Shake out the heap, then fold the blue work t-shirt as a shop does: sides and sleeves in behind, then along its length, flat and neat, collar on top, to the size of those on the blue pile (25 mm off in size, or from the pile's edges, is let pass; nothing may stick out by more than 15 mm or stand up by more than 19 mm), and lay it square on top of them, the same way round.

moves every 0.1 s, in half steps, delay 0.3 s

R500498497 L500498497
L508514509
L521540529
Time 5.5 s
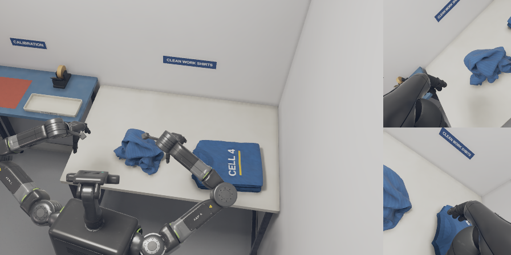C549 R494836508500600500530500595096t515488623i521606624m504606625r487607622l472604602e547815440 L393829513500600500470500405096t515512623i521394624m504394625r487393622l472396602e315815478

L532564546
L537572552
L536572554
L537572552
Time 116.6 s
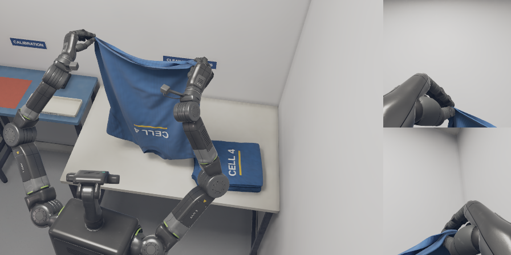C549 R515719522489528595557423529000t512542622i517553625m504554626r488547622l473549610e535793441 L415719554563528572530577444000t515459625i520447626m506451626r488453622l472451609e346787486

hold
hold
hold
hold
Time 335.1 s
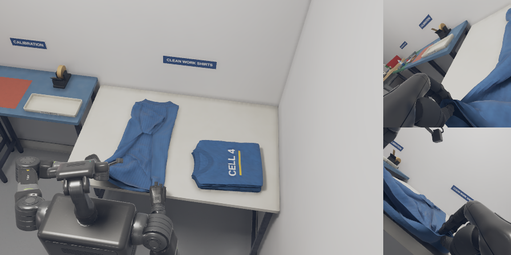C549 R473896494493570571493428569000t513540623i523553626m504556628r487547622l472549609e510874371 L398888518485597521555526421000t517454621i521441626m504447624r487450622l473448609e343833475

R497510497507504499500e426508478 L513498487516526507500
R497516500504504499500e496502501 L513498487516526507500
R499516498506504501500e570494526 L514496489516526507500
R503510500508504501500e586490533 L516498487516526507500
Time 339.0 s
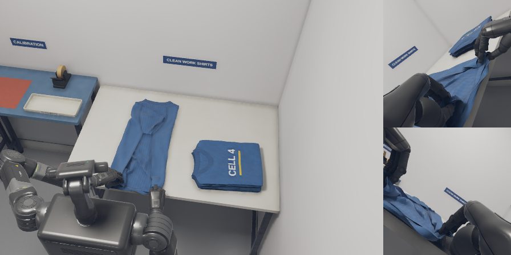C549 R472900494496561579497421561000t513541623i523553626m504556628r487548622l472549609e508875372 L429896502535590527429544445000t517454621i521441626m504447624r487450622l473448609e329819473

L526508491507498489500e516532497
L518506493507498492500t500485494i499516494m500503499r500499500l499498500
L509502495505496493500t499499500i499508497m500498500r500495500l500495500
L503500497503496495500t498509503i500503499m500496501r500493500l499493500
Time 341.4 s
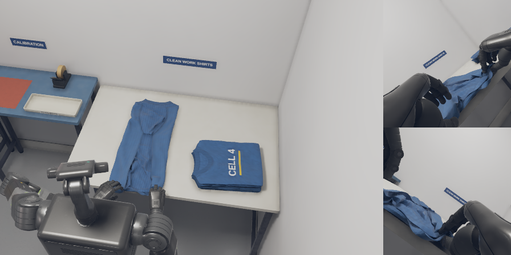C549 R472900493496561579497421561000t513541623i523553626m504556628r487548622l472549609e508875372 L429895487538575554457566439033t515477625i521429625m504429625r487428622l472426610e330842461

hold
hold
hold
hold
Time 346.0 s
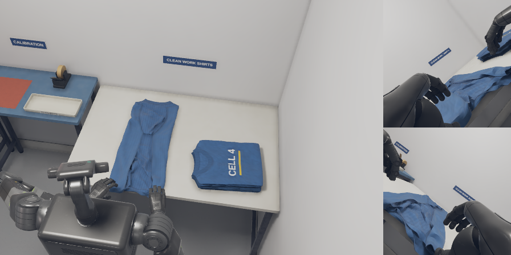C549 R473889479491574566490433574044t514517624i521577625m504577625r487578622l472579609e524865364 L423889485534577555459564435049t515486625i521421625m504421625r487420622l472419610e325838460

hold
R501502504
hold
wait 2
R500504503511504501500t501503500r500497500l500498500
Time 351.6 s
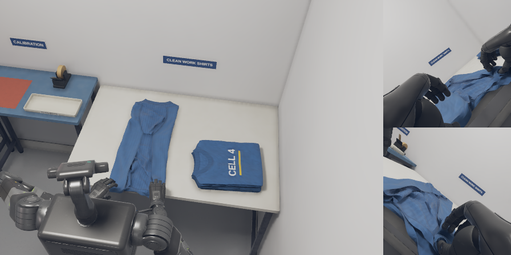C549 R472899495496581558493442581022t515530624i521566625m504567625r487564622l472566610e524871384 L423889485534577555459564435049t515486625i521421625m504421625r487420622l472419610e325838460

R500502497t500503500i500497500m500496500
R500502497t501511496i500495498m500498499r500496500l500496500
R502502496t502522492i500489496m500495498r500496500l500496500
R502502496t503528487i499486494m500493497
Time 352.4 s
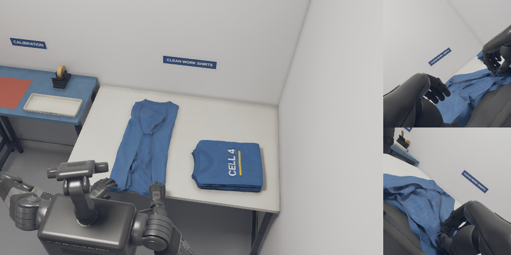C549 R472900493496584554493446584000t516543622i521557624m504559624r487557622l472558610e525871384 L423889485534577555459564435049t515486625i521421625m504421625r487420622l472419610e325838460

Rt503521490i500486495r500499500
Rm501493498r500499500l500498500
Rt503522489m501493497r500498500
Ri499485494
Rm500493497
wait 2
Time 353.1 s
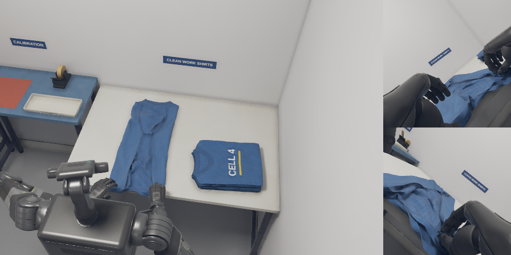C549 R472901493496584554493446584000t516543622i521557624m504558624r487554622l472556610e524871383 L423889485534577555459564435049t515486625i521421625m504421625r487420622l472419610e325838460

Rt503523489
Rl500499500
hold
R500498500i501484494
hold
Rm500492497r500499500
hold
Rt502524488
R500498500503500500500i498484494l500499500
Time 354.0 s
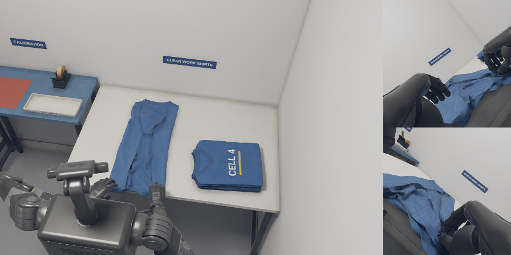C549 R472900492496584554493446584000t516543622i521557625m504558624r487553622l472555610e525871383 L423889485534577555459564435049t515486625i521421625m504421625r487420622l472419610e325838460

R496490495508500501500
R492480491517500502500i499483493
R489474486523500502500m501492497r500499500
R489472486524500504500
R487476490520498502500
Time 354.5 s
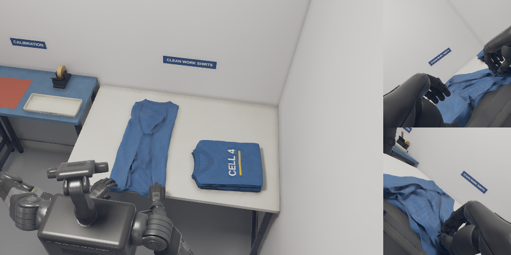C549 R472900492496583556493444583000t515543622i520557625m503557625r487552622l472554610e524871382 L423889485534577555459564435049t515486625i521421625m504421625r487420622l472419610e325838460

R483478495517500502500
R482480499516500500500
R480482501514500501500e458508480
R482482499514500501500e461506483
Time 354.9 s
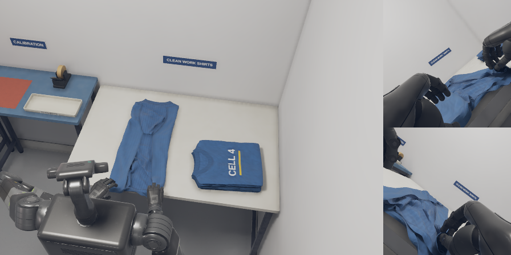C549 R470895490494574567494433574000t516543622i521557625m504557625r487552622l472554610e517873374 L423889485534577555459564435049t515486625i521421625m504421625r487420622l472419610e325838460

R482482499514500501500e459506482
Ri499483493e469506487
R496496501
hold
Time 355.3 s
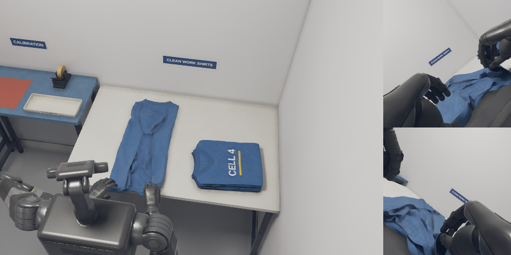C549 R466891490494567574494426567000t516543622i521557625m504557625r487552622l472554610e509874370 L423889485534577555459564435049t515486625i521421625m504421625r487420622l472419610e325838459

Rt502525488
hold
Rl500499500
R501500504503500500500
R502504509507500502500t502525487i498482493m501491496r500499500
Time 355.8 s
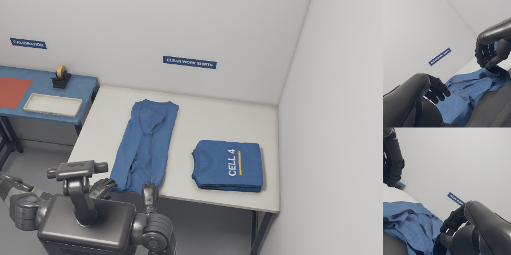C549 R464889490494564576494423564000t517543622i522557625m504557625r487552622l472554610e505875368 L423889485534577555459564435049t515486625i521421625m504421625r487420622l472419610e325838460

R500514510510500502500
R500520510511500501500e485504504
R499520511514500501500i499481492m500491496e509502518
R500518513514500501500e531502532
R500514513513500503500t502524488i499482492
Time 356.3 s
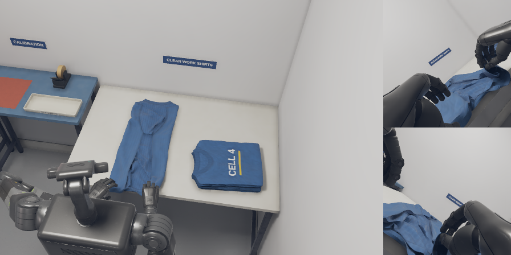C549 R465890491493562578495421562000t517543623i521558626m504557625r487551622l472553610e502875367 L423889485534577555459564435049t515486625i521421625m504421625r487420622l472419610e325838460

R500506510t500515494i498488496m500494498r500502500l500502500
R501498507t498500499i498497498m500499499r500507500l500505500
R501494507t498493502i498501500m500501500r500507500l500507500
R501494507t498490502i499502500m500503500r500507500l500507500
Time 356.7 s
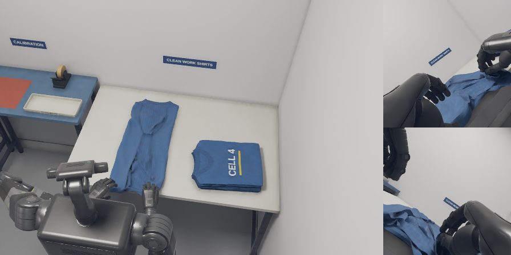C549 R464894493493554584496416554000t517543623i523557626m504557625r487551622l472553610e506876372 L423889485534577555459564435049t515486625i521421625m504421625r487420622l472419610e325838459

R501494507t499490502i500504500m500504500r500505500l500506500
R502494506t500494500i500504500r500504500l500504500
R502494506m500503500r500503500l500503500
Rt500498500i500503500m500503500r500503500l500503500
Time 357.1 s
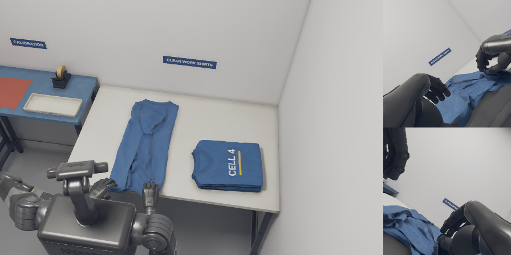C549 R464893494493553584496415553003t516539624i521557625m504557625r487557622l472559609e506876373 L423889485534577555459564435049t515486625i521421625m504421625r487420622l472419610e325838460

R499496506t500497500i500503500m500503500r500503500l500503500
R501496504t500498500
R501496504
hold
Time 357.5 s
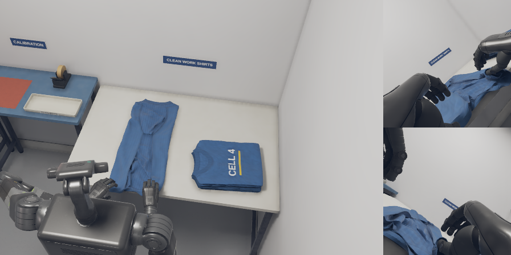C549 R464892495493553584496415553016t515531624i521562626m504562625r487562622l472564609e505876374 L423889485534577555459564435049t515486625i521421625m504421625r487420622l472419610e325838460

hold
R499504498500498500500
R495508497
R493510495502496499500
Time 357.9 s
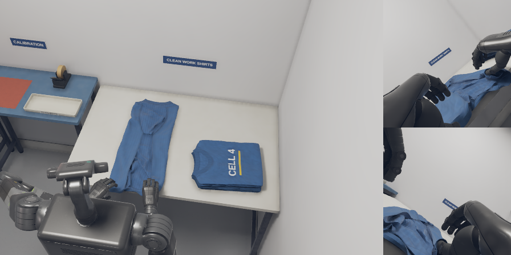C549 R464892496493553584496415553020t515529624i521564626m504564625r487564622l472566610e505877374 L423889485534577555459564435049t515486625i521421625m504421625r487420622l472419610e325838460

R493510495
R495512497500496500500
R492512496500496500500
R490506498
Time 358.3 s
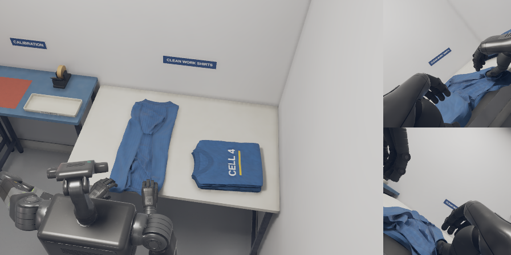C549 R463893495492553585495415552020t515529624i521564626m504564625r487564622l472566610e506876374 L423889485534577555459564435049t515486625i521421625m504421625r487420622l472419610e325838460

R484502500
R481502502
R481502502
R484502503
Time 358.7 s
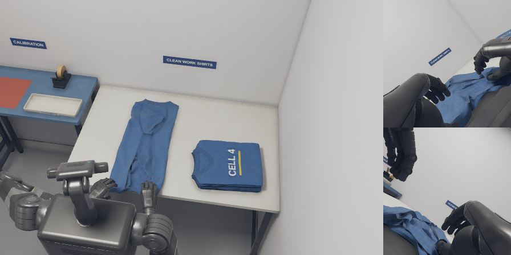C549 R461895494490552585494415552020t515529624i521564626m504564625r487564622l472566610e508876376 L423889485534577555459564435049t515486625i521421625m504421625r487420622l472419610e325838459

R481500502
R481502502
R483502501
R490502500
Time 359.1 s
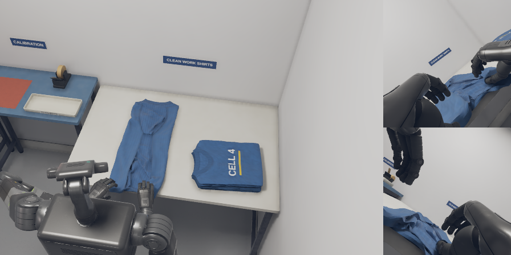C549 R458895495490553585494415552020t515529624i521564626m504564625r487564622l472566610e506877376 L423889485534577555459564435049t515486625i521421625m504421625r487420622l472419610e325838460

R496500501
hold
hold
hold
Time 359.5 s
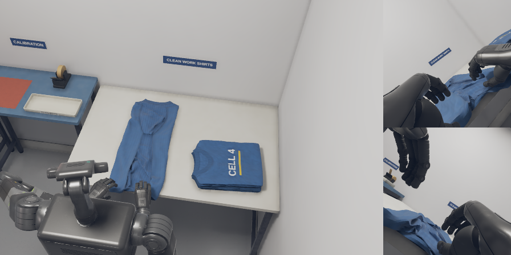C549 R455896495490553585494415552020t515529624i521564626m504564625r487564622l472566610e503878377 L423889485534577555459564435049t515486625i521421625m504421625r487420622l472419610e325838460

hold
R506484495489498499500t500496500i500504500m500504500r500504500l500504500 L499494511497496500500t500503500i500497500m500497500r500497500l500497500
R510464490480496498500t500498500i500502500m500502500r500503500l500503500e431496440 L494490521496494501500t500502500i500498500m500498500r500498500l500498500
R510448487484496500500t500493500i500507500m500507500r500507500l500507500e484494464 L493486523496494501500t500505500i500496500m500495500r500496500l500495500
R507460487486496499500t500492500i500508500m500508500r500508500l500508500e567490516 L492488519497496503500t500503500i500497500
R510478490483498495500e601488539 L495492517497496503500
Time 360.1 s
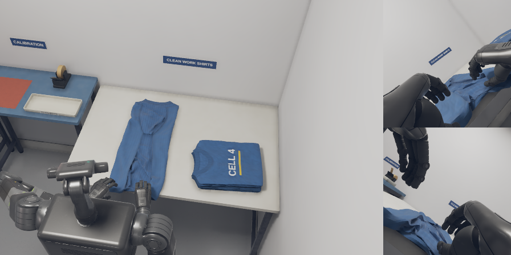C549 R455895494490556582493417556023t515528624i521566626m504566625r487566622l472568610e502878376 L423888486533577554460564434052t515487625i521419625m504420625r487419622l472417610e325838460

R517488496479496496500t500499500i500501500m500501500r500501500l500501500e581486537 L498494523497496503500t500503500i500497500m500497500r500497500l500498500
R533486509482494497500t500495500i500504500m500504500r500504500l500504500e581482543 L496494537498496501500
R549488522482492497500t500497500i500503500m500503500r500503500l500503500e595472557 L493494549500496500500t500503500i500497500m500497500r500497500l500498499
R561488531482494497500t500491500i500509500m500509500r500509500l500509500e603462563 L493494555500496500500
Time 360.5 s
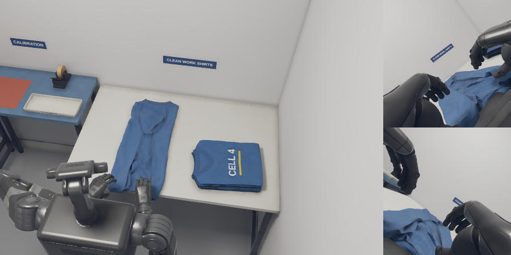C549 R456888491489565575490424564039t515520624i521574626m504574625r487574622l472576610e507876374 L421886489531579553461562432059t515490625i521416625m504416625r487416622l472413610e324836460

R564490531482494497500t500498500i500502500m500502500r500502500l500502500 L496494555500496500500t500503500i500497500m500497500r500497500l500497499
R564490531482494497500t500494500i500506500m500506500r500506500l500505499 L494496553500496500500
R553490527485494497500t500490500i500509500m500509500r500509500l500508499 L495494548500496500500
R531492516 L497496528
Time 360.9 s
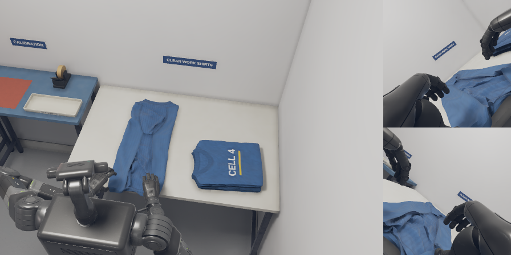C549 R466886495488573567486432572050t515515625i521580626m504580625r487580622l472583610e523871383 L420885498529579554463561430065t515493625i521413625m504413625r487413622l472411609e324833462

R511496504496498501500
Rm500502500
hold
hold
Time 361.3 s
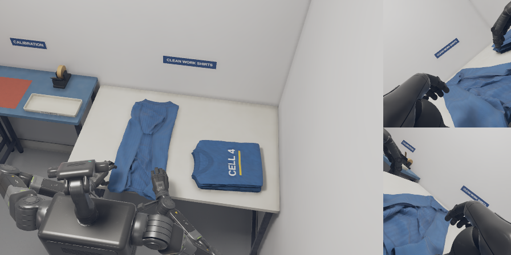C549 R474885499487579560483439577068t515505625i521588626m504588625r487589622l472591609e537863392 L419885506528579554464561429069t515495625i521411625m504411625r487411622l472408608e324831463

hold
B497500500
B487500500
B472500500
B459500500
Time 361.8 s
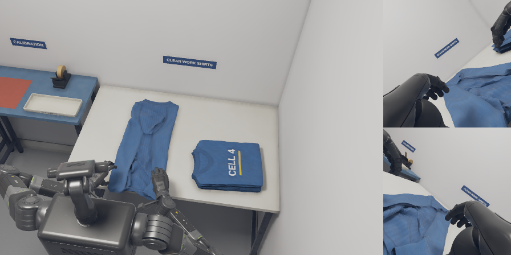C549 R474885499486579560483439577070t515504625i521589626m504589625r487589622l472591609e538862392 L419885506528579554464561430069t515495625i521411625m504411625r487411622l472408608e324831463

B452500500
R499496493 B453500500
B462500500
B478500500
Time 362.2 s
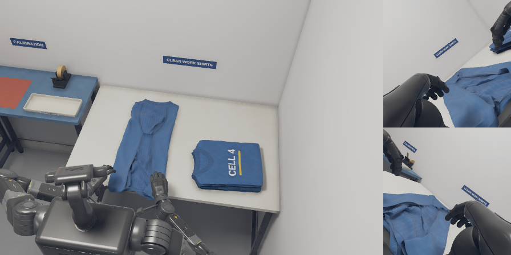C549 R473885490486579559483439577070t515504625i521589626m504589625r487589622l472591609e537862382 L418885497528579554464561429069t515495625i521411625m504411625r487411622l472408608e323831454

hold
hold
hold
hold
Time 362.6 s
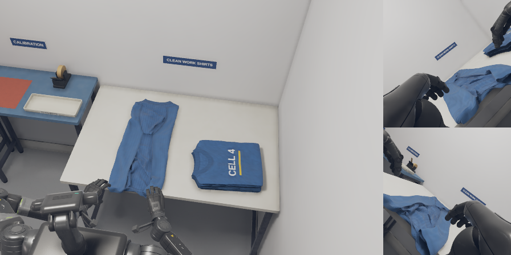C549 R471884472486579560483438577070t515504625i521589626m504589625r487589622l472591609e534862367 L416884479528579555464562430069t515495625i521411625m504411625r487411622l472408608e321831438

hold
hold
hold
hold
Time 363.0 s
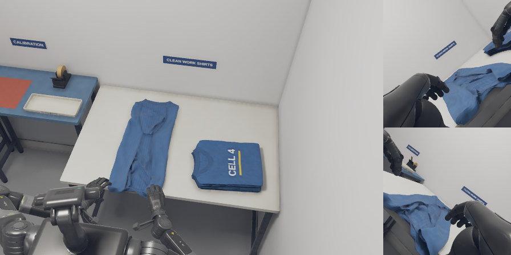C549 R471885475486579559483439577070t515504625i521589626m504589625r487589622l472591609e534862368 L416885482528579554464561429069t515495625i521411625m504411625r487411622l472408608e321831439

hold
hold
hold
R489504512502514499500t500505500i500497500m500496500r500496500l500496501
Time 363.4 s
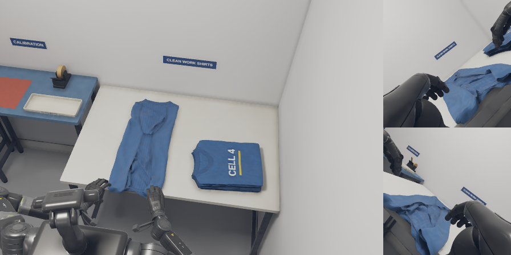C549 R471885474486579560483439577070t515504625i521589626m504589625r487589622l472591609e534862367 L416885480528579555464561430069t515495625i521411625m504411625r487411622l472408608e321831438

R479512525503526500500m500495500l500495501
R471518531503536500500i500496500m500495500r500496500l500495500
R471518531503538500500t500506500i500494500m500495500r500495500l500496500
R471516531503538500500t500509500i500490500m500495500r500495500l500496500
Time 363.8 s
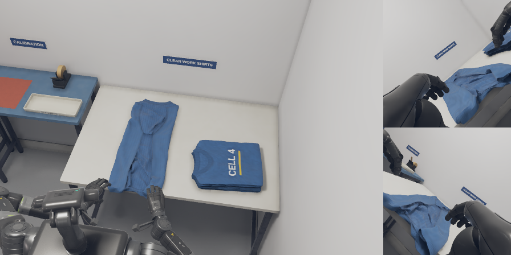C549 R471885475488579560484439577069t515505625i521588626m504588625r487589622l472590609e533864368 L416885481528579554464561430069t515495625i521411625m504411625r487411622l472408608e321831438

R471516534504538499500t500506500i500489500m500493500r500493500l500493500e386540518
R472516533503536497500t500508500i500495500l500495500
R472516533502534499500t500503500i500494500m500495500r500495500l500496500e412518535
R480516532500524500500t500503500m500495500r500495500l500496500e450508543
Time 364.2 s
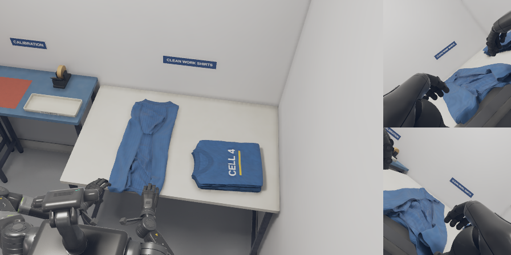C549 R466889481502578563503437578054t515513625i521581626m504582625r487582622l472583609e511876368 L416885481528579554464561429069t515495625i521411625m504411625r487411622l472408608e321831438

R486518534t500504500i500495500m500495500r500495500l500496500e491498549
R496518534502502499500t500504500m500495500r500494500l500496500e506494542
R497520531t500505500l500496500
R498518520t500505499i500497499
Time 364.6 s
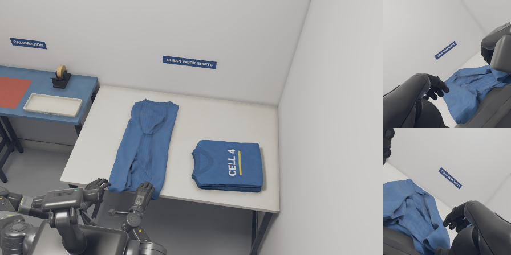C549 R461892486515577562518436575041t515519625i521573626m504576625r487577622l472578609e495880375 L416885481528579554464561430069t515495625i521411625m504411625r487411622l472408608e321831438

R499516511t500502500i500499500m500499500
R501514504
R501512504i500501500
R502508506
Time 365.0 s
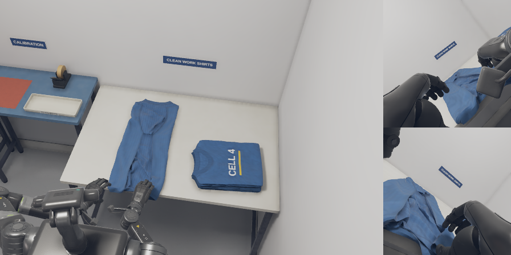C549 R460896493517576562520436574031t515524624i521569626m504570625r487570622l472572609e495879381 L416885481528579554464561429069t515495625i521411625m504411625r487411622l472408608e321831438

R505502509
R504498512
R504498512
hold
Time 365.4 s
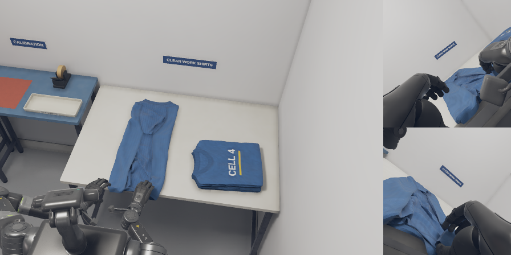C549 R460898494517576562520436574030t515524625i521569625m504569625r487570622l472572609e494879382 L416885481528579554464561430069t515495625i521411625m504411625r487411622l472408608e321831438

R503500503
hold
hold
hold
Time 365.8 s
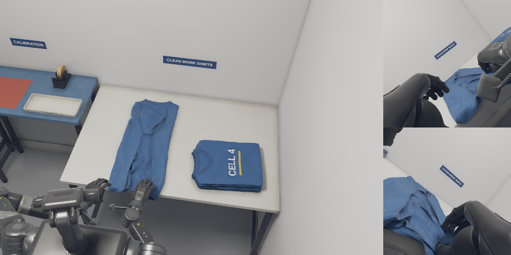C549 R460898496517576562520436574030t515524625i521569625m504569625r487570622l472572609e494879383 L416885481528579554464561429069t515495625i521411625m504411625r487411622l472408608e321831438

R502498499
hold
R503498497
R503498497
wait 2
R503500500494498502500t500502500r500498500l500498500 L498498504t500502500i500498500m500498500r500498500l500499499
R501500502490496503500i500498500m500498500 L492498509500502500500t500503500i500497500m500497500r500497500l500498499
R503500503488494504500t500505499r500494500l500495500 L489498514t500504500i500496500m500496500r500496500l500497499
R503500503488492504500t500502500m500498500r500498500l500499500 L489498514498504501500
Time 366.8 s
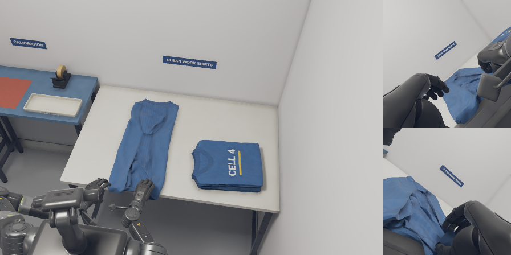C549 R461898496517576562520436574030t515524625i521569625m504569625r487570622l472572609e494879383 L416885481528579554464561429069t515495625i521411625m504411625r487411622l472408608e321831438

R503500503487492503500t500503500r500496500l500496500 L490498513t500504500i500497500m501497500r500497499l500498499
R503498503487492503500t501506498i500497499m500498499r500497500l500497500 L490496513i500497500m501497500r500497499l500498499
R501500504487494503500t500501500i500499500m500499500r500499500l500498500 L492498512500502500500t500503500i500497500m500497500r500497500l500497499
R503500503488494504500t500505499i500497500m500498500r500498500l500498500 L490500513t500503500i500497500m500497500r500497500l500495498
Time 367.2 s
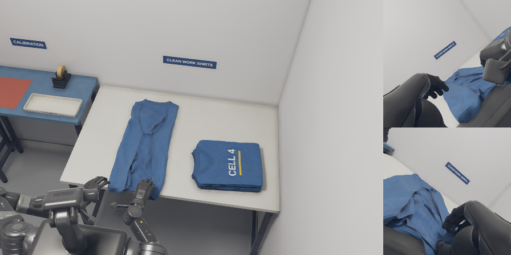C549 R461899496513581557519441579024t515528624i521567625m504568625r487565622l472568609e496878384 L414885483529579554463561430077t515499625i521407625m503407625r487407622l472405607e319830438

R500500500t501512497i500494499m500496499 L497510518r500497500
R502502496t502523492i500488497m500493498r500498500l500498500 L505518522t500503500i500497500m500497500r500497500l500497499
R501502494t503525489i500486495m500492497r500497500l500497500 L511526527
R501502494t502517492i499489496m500493498r500497500l500497500 L511528527501502502500t500502500i499497500m500497500r500498500l500498499
